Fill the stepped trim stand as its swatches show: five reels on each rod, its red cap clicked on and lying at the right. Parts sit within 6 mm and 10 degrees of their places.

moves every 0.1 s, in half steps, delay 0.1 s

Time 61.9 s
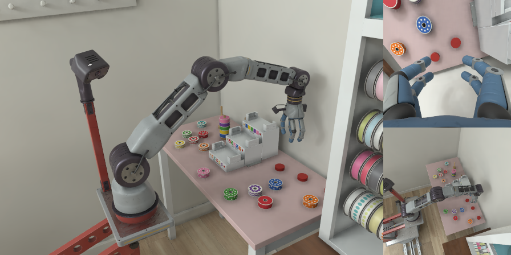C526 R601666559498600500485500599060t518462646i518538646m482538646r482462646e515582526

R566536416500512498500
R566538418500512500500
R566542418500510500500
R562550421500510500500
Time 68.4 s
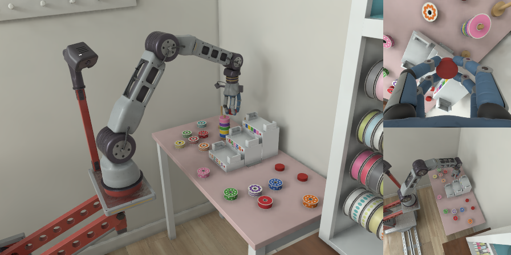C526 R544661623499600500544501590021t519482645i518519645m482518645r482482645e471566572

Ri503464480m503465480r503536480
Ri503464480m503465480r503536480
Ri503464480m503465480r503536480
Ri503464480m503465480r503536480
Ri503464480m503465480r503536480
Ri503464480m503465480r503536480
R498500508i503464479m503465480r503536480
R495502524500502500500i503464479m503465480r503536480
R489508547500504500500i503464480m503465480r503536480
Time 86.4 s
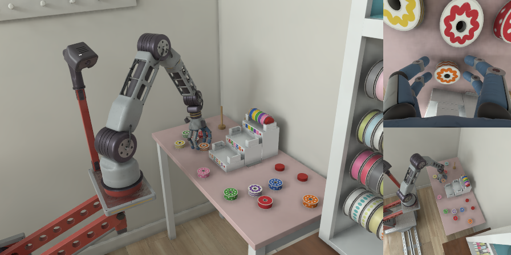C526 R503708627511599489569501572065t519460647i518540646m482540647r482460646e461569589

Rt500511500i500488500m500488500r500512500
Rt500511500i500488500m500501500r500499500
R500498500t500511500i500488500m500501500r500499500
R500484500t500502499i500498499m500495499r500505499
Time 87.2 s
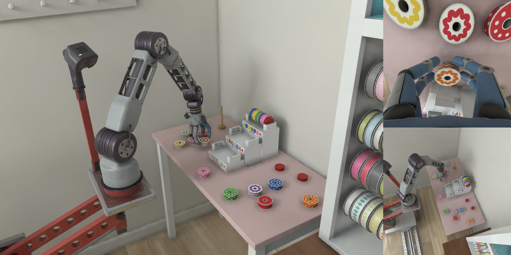C526 R504697630511599489565501576011t519485642i518512641m482533647r482467646e458565585

R530432566500480500500t500505499i500492498
R536442578500478500500i500499500r500528492
R536448582500476500500i500501501
R537454584500476500500
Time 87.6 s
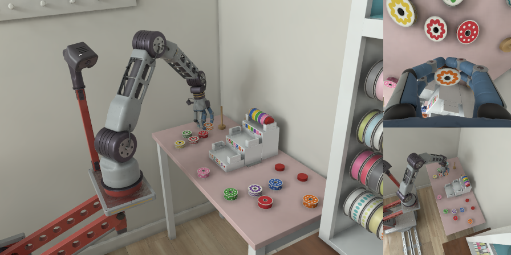C526 R510685644512599491555501584000t519489641i518505639m482533646r482467646e457566587

R539458584500476500500
R541460586500476500500
R541462588500476500500
R543466588500478500500
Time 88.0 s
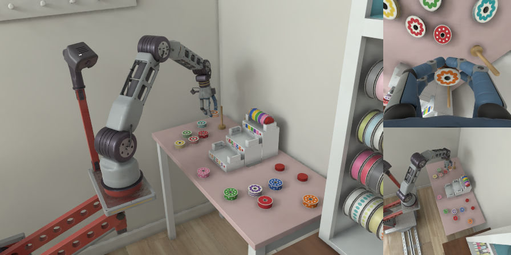C526 R518676662513599493539501592000t519489641i518505639m482533646r482467646e460572594

R543470586500478500500
R540478582502482498500
R534486572502486498500
R525500549
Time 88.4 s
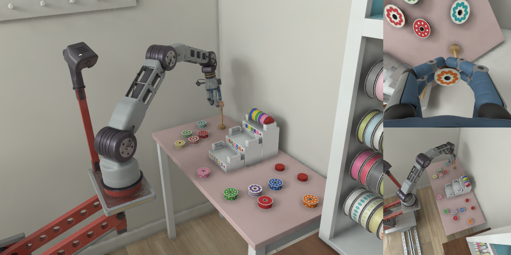C526 R527670681514599495524501597000t519489641i518505639m482533646r482467646e467588607

R513510525500496500500
R507510510
hold
hold
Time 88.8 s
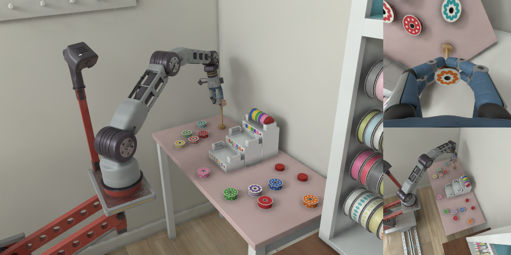C526 R529672684514599495522501597000t519489641i518505639m482533646r482467646e469592609

hold
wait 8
R498502500500500498500
R496506500500500496500
R494508500
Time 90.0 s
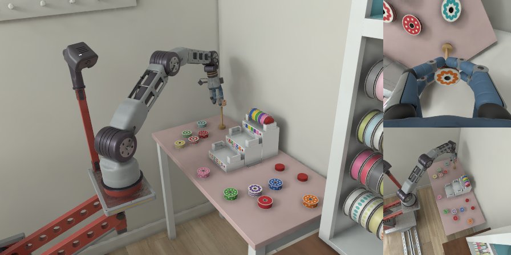C526 R529672684515599495523501597000t519489641i518505639m482533646r482467646e468592609

R498508500500500498500
R500508500
R500508500
R500508500
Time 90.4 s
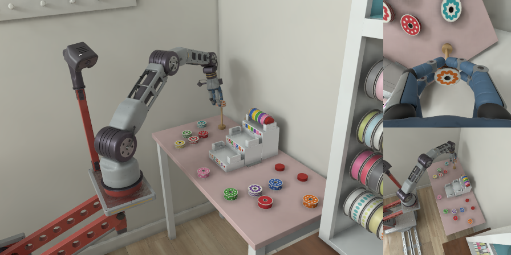C526 R528674684516599495523501597000t519489641i518505639m482533646r482467646e468591609

R500506500
R500506500
hold
hold
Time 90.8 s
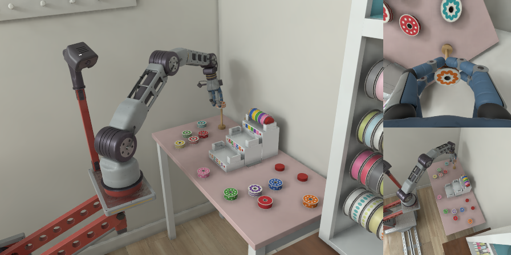C526 R528675684517599496523501597000t519489641i518505639m482533646r482467646e468592609

hold
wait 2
R500510500
R500522500
R500542500
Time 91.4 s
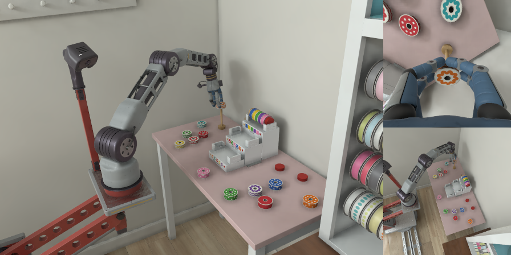C526 R528677684516599495523501597000t519489641i518505639m482533646r482467646e468592610

R500560500
R500574500
R500578500
R500578500
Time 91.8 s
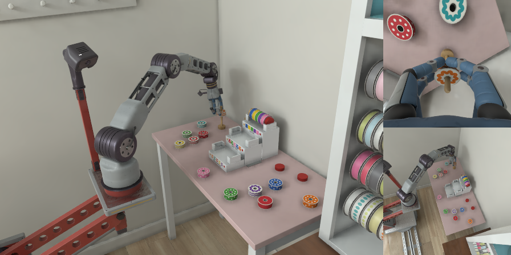C526 R528689684516599495523501597000t519489641i518505639m482533646r482467646e469596611

R500574500
R500556500
R500536500
R500516500
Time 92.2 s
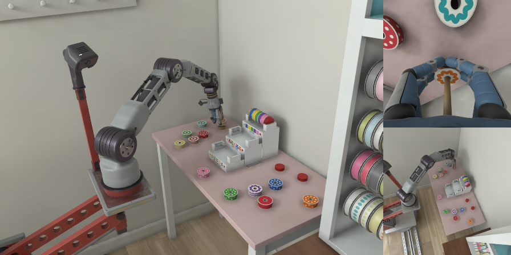C526 R528704684516599495523501597000t519489641i518505639m482533646r482467646e471602615

R500506500
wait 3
R500500500
R500502500t500494502i500506503m500479495r500521495
Rt500479505i500523507m500495499r500505500
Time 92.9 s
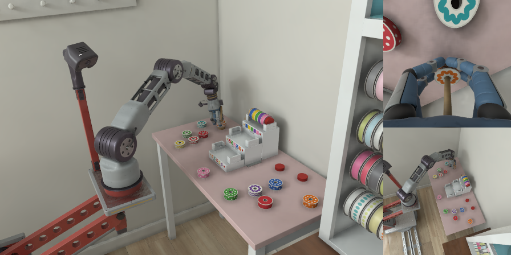C526 R528704684516599495523501597000t519489641i518505639m482533646r482467646e471602615

Rt500468505i500537507m500510500r500490501
Rt500471503i500535504m500513500r500487500
Rm500514500r500486500
Rm500508500r500492500
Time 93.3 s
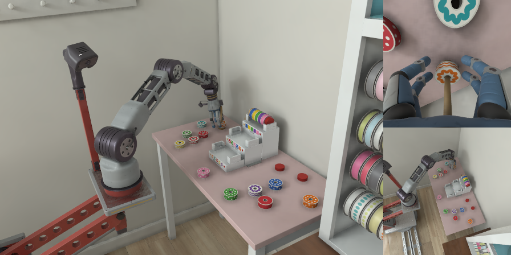C526 R528705684516599495523501597071t519456647i518542647m482544647r482456647e471602615

R500496500m500502500r500498500
R500480500i500501500
R498462500
R494452502
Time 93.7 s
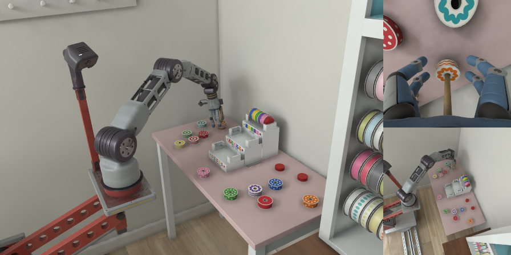C526 R528702684517599496523501597076t519454647i518546646m482547647r482453647e471602614

R484458505500498502500
R471480512500486504500
R457502516500476508500
R449512521501468512500
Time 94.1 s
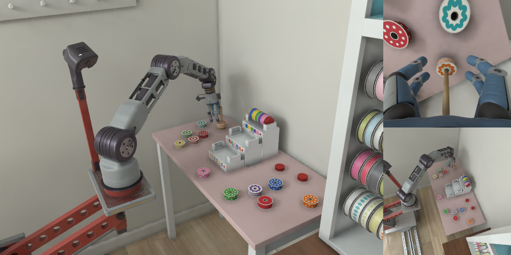C526 R524696686515599497516501599076t519454647i518546646m482546647r482454647e469597613

R449510521501464514500
R451512519501462514500
R453512519501462512500
R453512519499466512500
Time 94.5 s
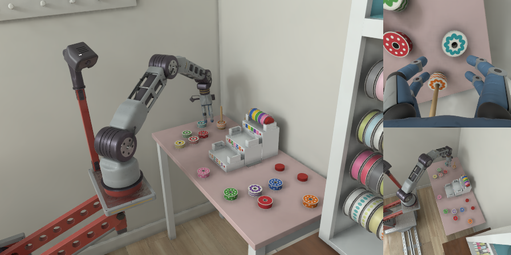C526 R513698690506600500490501600076t519454647i518546646m482546647r482454647e466597615

R455514518497470510500
R469520512498480508500
R482524507500490504500
R494518502500496502500
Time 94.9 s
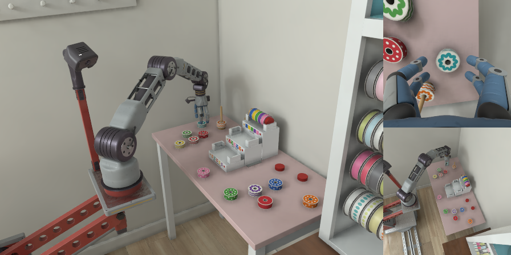C526 R505702693500600499472500596076t519454647i518546646m482546647r482454647e464599617

hold
hold
R502516500t500502500i500498500m500498500r500501500
R500530500t500505500i500495500m500495500r500505500
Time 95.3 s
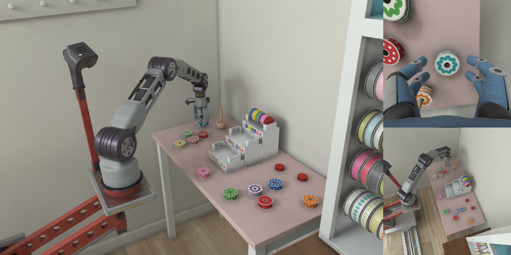C526 R505704693499600500471500596076t519454647i518546646m482546647r482454647e465601618

R500532500t500508500i500491500m500492500r500508500
R500520500t500510500i500489500m500489500r500511500
R500510500t500511500i500488500m500488500r500512500
R500504500t500512500i500488500m500488500r500512500
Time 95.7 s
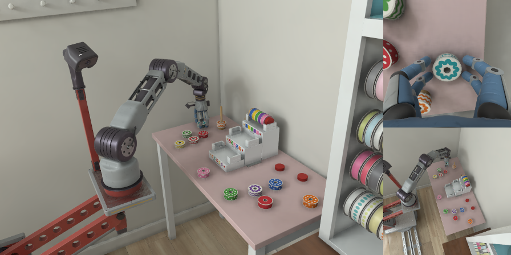C526 R505709693499600499471500596058t519463647i518537646m482538647r482462647e465603619

R500500500t500511500i500489500m500489500r500512500
R500496500t500504499i500494499m500494499r500506499
R500482500t500507498i500487497m500487497r500512497
R502462500t500512496i500480494m500480494r500519494
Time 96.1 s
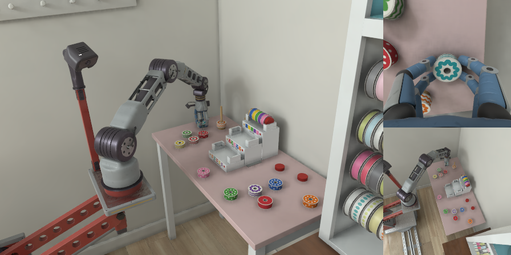C526 R505708693499600499471500596042t519471647i518529647m482530647r482470647e465603619

R504432500500492500500t500513496r500520494
R510410495500484500500
R522402491500478500500m500483495
R533404486500474500500
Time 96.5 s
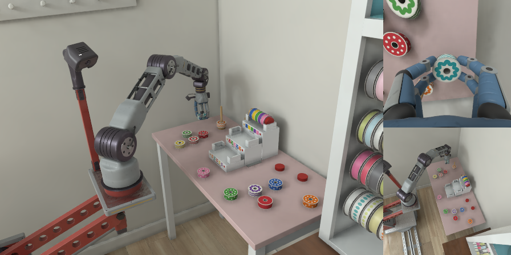C526 R506693693499600500464500593038t519473646i518527646m482527646r482471646e464598616

R547410481500472500500
R559418477500472500500
R571432474498472500500
R579446472498474500500
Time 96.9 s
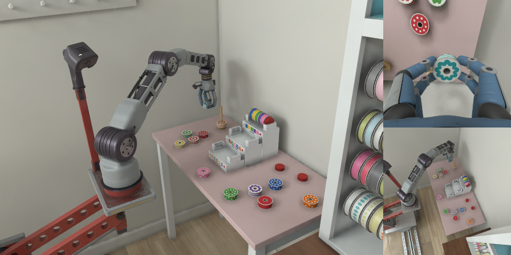C526 R519673688499600500444500583038t519473646i518527646m482527646r482471646e469593610

R579470474500478500500
R573488476500484500500
R549508483500490500500
R526518491
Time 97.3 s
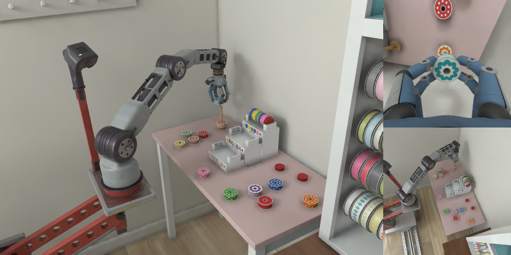C526 R532670684499600499434500575038t519473646i518527646m482527646r482471646e475597609

hold
R502506500
hold
hold
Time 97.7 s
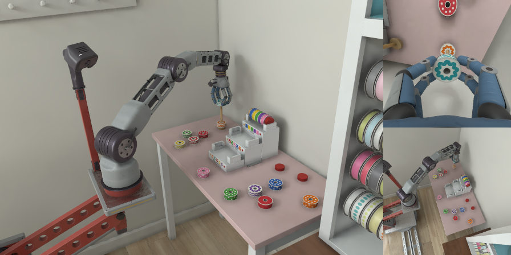C526 R534672683499600500434500575038t519473646i518527646m482527646r482471646e477599609

hold
R498504502500500502500
R496510502
R498512500500500502500
R498510500
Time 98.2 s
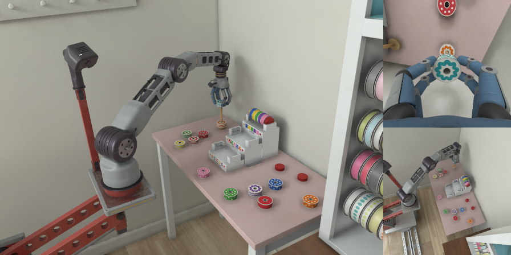C526 R534673683498600500434499575038t519473646i518527646m482527646r482471646e477600609

R500512500
R500512500
R500508500
hold
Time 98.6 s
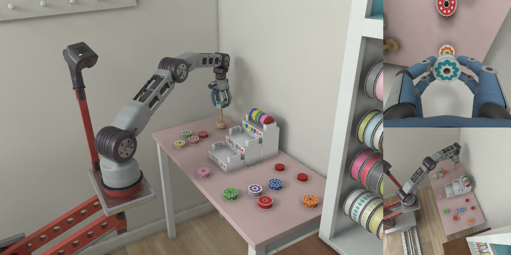C526 R534675683498600500434499575038t519473646i518527646m482527646r482471646e477600609

hold
hold
R500506500
R500516500
R500534498
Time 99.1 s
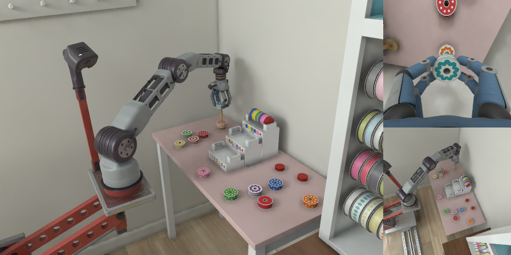C526 R533677683498600500434499575038t519473646i518527646m482527646r482471646e477600609

R500548498
R500560500t499511497i501482494m501483495r501519494
R500566500
R500566500
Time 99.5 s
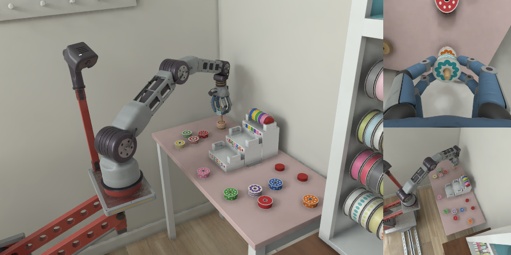C526 R533689683498600500434499575038t519473646i518527646m482527646r482471646e478603610

R500560500
R500546500
R500528500i501482495m501483495r501519495
R500512500i501482495m501483495r501519495
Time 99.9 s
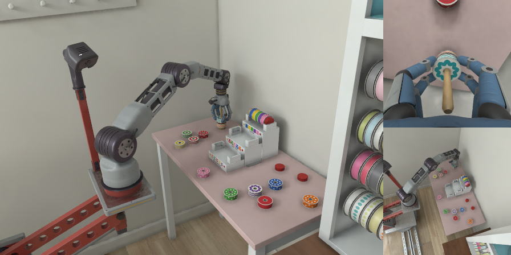C526 R533698683498600500434499575038t519473646i518527646m482527646r482471646e479607612

Ri501482495m501483495r501519495
Ri501482494m501483495r501519494
Ri501482494m501483495r501519494
Rt499508498i501486496m501487496r501514496
Rt500503499i500495499m500496499r500505499
R500502500t500499500i500501500m500501500r500499500
hold
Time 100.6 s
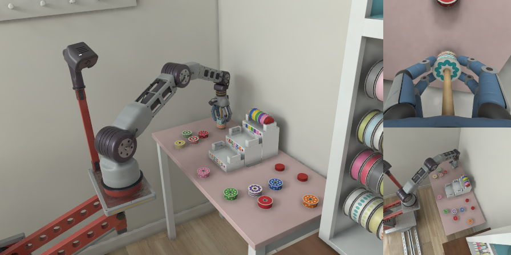C526 R533699683498600500434499575040t519472646i518528646m482528646r482470646e480607612

hold
Rt500499500i500501500m500501500r500499500
R500496500t500497500i500502500m500502500r500497500
R500482500t500493500i500507500m500507500r500493500
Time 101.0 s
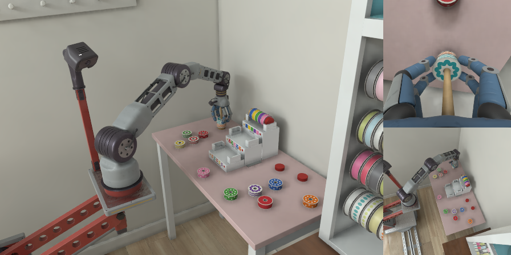C526 R533699683498600500434499575043t519471646i518529646m482530646r482469646e480607612

R500466500500498500500t499489500i500511500m500511500r500490500
R494460494t499488500i500512500m500512500r500489500
R483466485500498500500t500490500i500511500m500511500r500490500
R462488464500492500500r500494500
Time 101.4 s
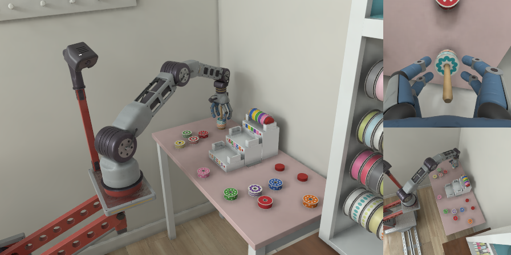C526 R533693682498600500433499574066t518458646i518540646m482541646r482459646e478602610

R443508445500482500500
R428516434500474500500
R424516428500470500500
R422514426498468500500
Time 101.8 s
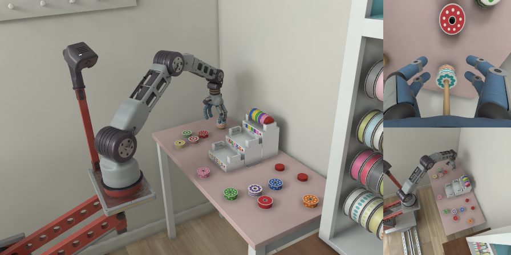C526 R522694673498600500425498566075t519455646i518545646m482546646r482455646e472589604

R422514426498466500500
R422516426500466500500
R424516426500468500500
R428518432498474500500
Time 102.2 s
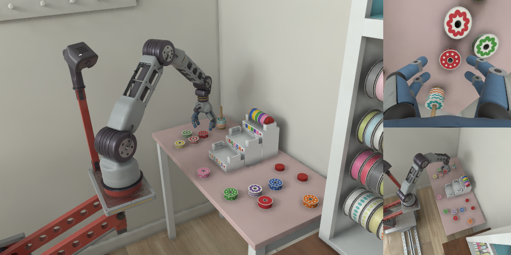C526 R506697657499600500412499547075t519454646i518545646m482546646r482455646e463575596

R437520441498478500500
R458522460500486500500
R479522479
R494516494
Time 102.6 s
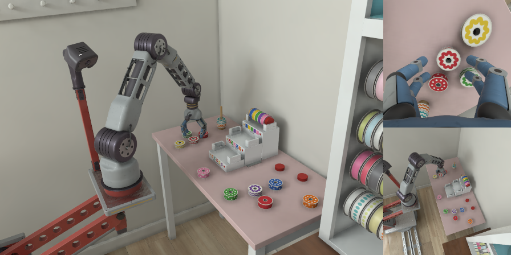C526 R493701645499600500405500532075t519454646i518545646m482546646r482455646e458569591

hold
R500500500
hold
R500502500t500502500i500498500m500498500r500502500
R500516500t500506500i500494500m500494500r500506500
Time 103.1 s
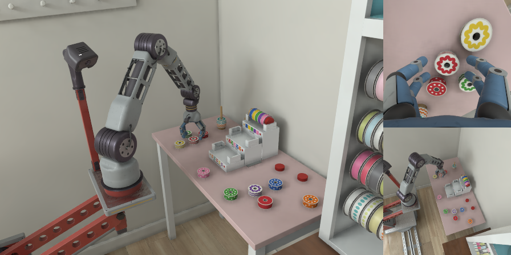C526 R493703644499600500405499532075t519454646i518545646m482546646r482455646e458569592

R500530500t500509500i500491500m500491500r500509500
R500532500t500511500i500489500m500489500r500511500
R500522500t500511500i500488500m500488500r500512500
R500510500t500511500i500488500m500488500r500512500
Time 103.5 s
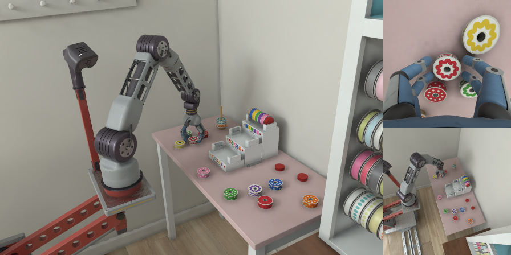C526 R493708644499600499405499532055t519465646i518536646m482536646r482464646e459571594

Rt500501500i500498500m500498500r500502500
Rt500505499i500492498m500492498r500508498
R500496500t500510497i500485496m500485496r500515496
R500480500t500514496i500480494m500480494r500520494
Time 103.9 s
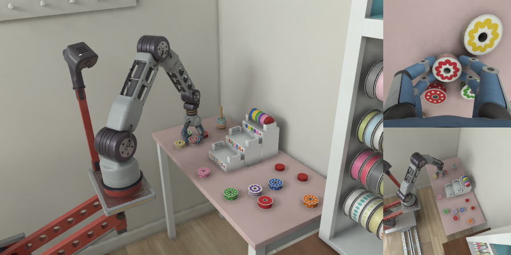C526 R493708644499600499405499532041t519472646i518528646m482529646r482471646e460572594

R504460504i500482495
R517438515500506500500m500482495
R534424530500512500500
R549422547500518500500t499511497
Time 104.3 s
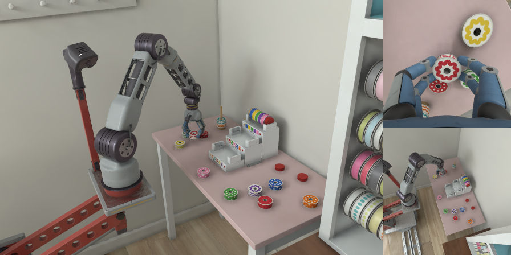C526 R495699646499600500406499534039t519473645i518527645m482527646r482472646e458569592

R561432559500520500500
R568444564498522500500
R570446564500524500500
R570450566500524500500
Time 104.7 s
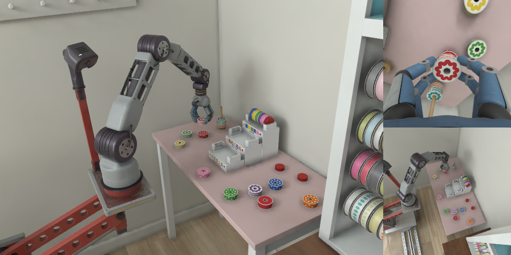C526 R508685658499600499412500548039t518472645i518527645m482527646r482472646e461571593

R570452566500524500500
R572456568500522500500
R572456568500520500500
R568464564502518498500
